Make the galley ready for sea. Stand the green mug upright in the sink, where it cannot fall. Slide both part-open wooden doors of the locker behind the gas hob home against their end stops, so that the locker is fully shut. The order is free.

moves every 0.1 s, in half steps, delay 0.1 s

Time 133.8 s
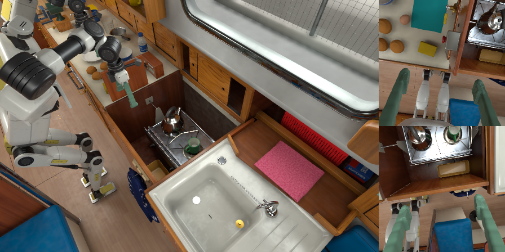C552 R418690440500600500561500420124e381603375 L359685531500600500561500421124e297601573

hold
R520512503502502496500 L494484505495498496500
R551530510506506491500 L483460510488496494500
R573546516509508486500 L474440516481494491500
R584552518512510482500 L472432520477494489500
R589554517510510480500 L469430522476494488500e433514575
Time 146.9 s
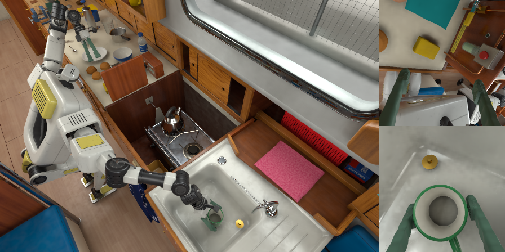C552 R521806335548587484470500405105e412725362 L339718558530582451567445450124e266697630

hold
hold
hold
R500462500
R500422500
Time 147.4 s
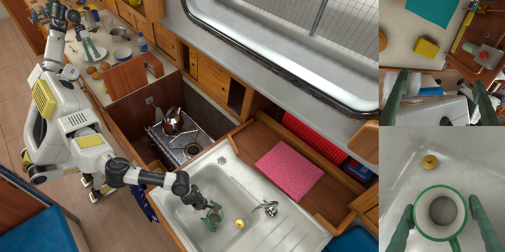C552 R521805335547587484470500405105e412725362 L339718558530582451567445450124e266697630

R501396502
R499394506
R500394517500498500500
R499400530500496497497
R501404549500496497500
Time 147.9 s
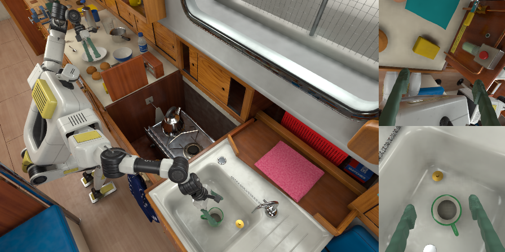C552 R521777338549586485471500404105e411712367 L339718558530582451567445450124e266697630

R500414564500494497494
R501424576499492496500
R501432583501492494494
R502438588500490493500e481460508
R501446593500490493493
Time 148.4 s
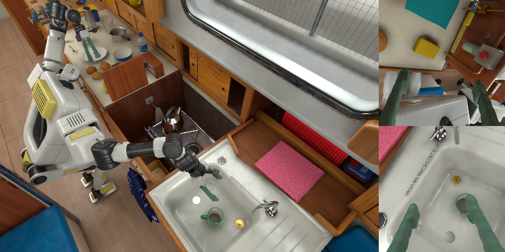C552 R521754360555583488478501403093e405697370 L339718558530582451567445450124e266697630

R503456599501488492500
R503464604501488492491
R504474605503488493500
R503478606501488492490
R503482606501488492500
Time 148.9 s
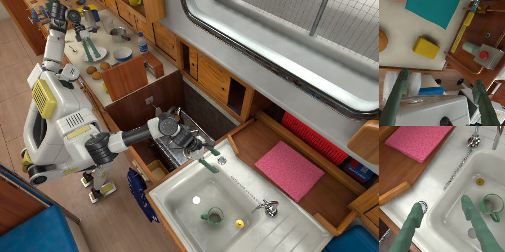C552 R522745385561579494487502401075e404692372 L339718559530582451567445450124e266697630

R504482608501486492490
R504482608501486492500
R502482609501488492489
R504484608501488492500
R504482608501486492489
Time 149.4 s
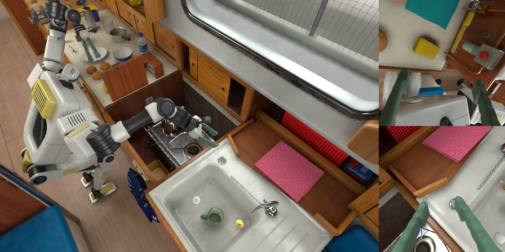C552 R522740415568574501498503400050e405688378 L339718558530582451567445450124e266697630

R503482606501486492500e509476540
R502482609500488490490
R502482609500488490500
R502482609501486492490
R503484606501486492500e520494545
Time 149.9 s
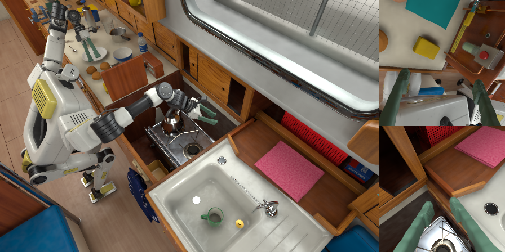C552 R523735445573568509510502401030e409682390 L339718559530582451567445450124e266697630

R503482606501488492490e526504543
R504482608501488492500e533514543
R504482608500486490492e538522542
R503484606500486490500e539526544
R503482606501488492492e537524548
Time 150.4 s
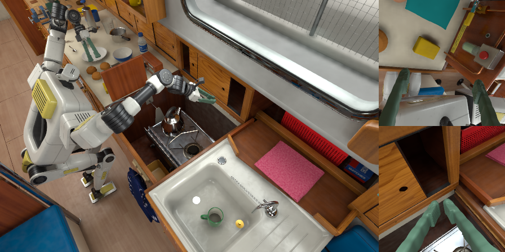C552 R524730478577561519523501403007e418684406 L339718559530582451567445450124e266697630

R503482596501490492500e529516551
R501486580500490493500e522514544
R501494549e512512523
hold
R500498500
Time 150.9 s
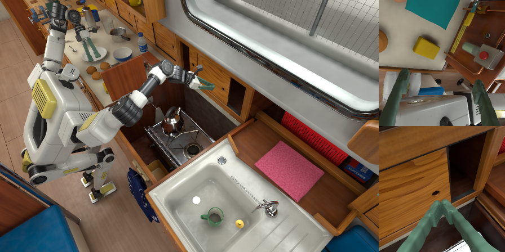C552 R524727495578558524529499404000e423687416 L339718559530582451567445450124e266697630

R499498498502500499500
hold
hold
hold
hold
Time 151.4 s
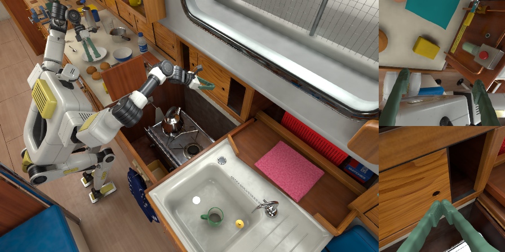C552 R524727495578557524529500404000e423687415 L339718559530582451567445450124e266697630

R519526506
R538554512
R548572515
R546566516e531544522
R540546518e528544522
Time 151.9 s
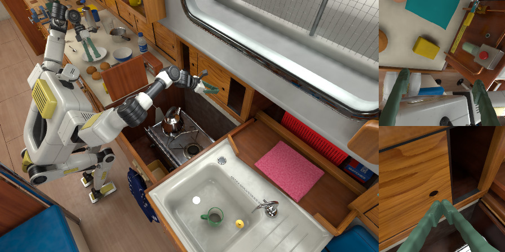C552 R533740498578558524529500404000e429695420 L339718559530582451567445450124e266697630

R537526520
R532512521
R529504516
R531500488
R536500461
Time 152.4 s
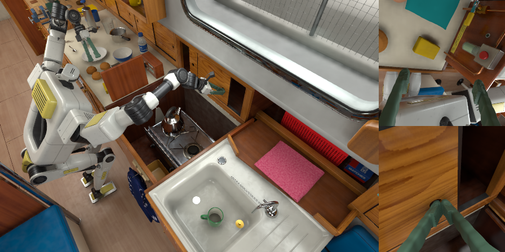C552 R541744501578558524529500404000e432699427 L339718559530582451567445450124e266697630

R547500449
R549500448
R547500449
R545500450
R540500459
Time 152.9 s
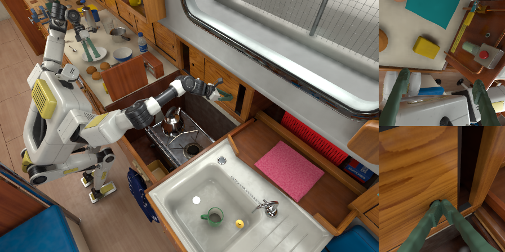C552 R552744487578558524529500404000e433702423 L339718558531582451567445450124e266697630

R532500469
R527500476
R524500478
R516500488
hold
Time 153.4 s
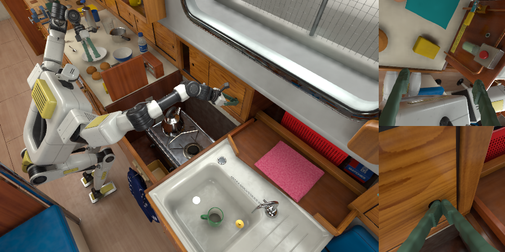C552 R558744479578558524530500404000e434704422 L339718558531582451567445450124e266697630

hold
R480502482
R449500473499498498500
R422494495500490497500
R412484529502484496500
